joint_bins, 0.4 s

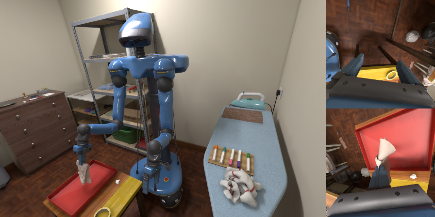R joints -8 17 104 -3 -99 -84, 590 -159 812, 37 0 -93, -93 -2 -37, 2. L joints 17 4 113 6 -99 -105, 500 323 769, 33 0 -94, 94 0 33, 94. Torso joints 560. Base. Camera 919 710 1476, -77 -49 -41, -50 86 -8

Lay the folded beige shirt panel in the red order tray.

135 165 59 131 160 120 0 128 128 128 128 128 128 254 128 128 128 128
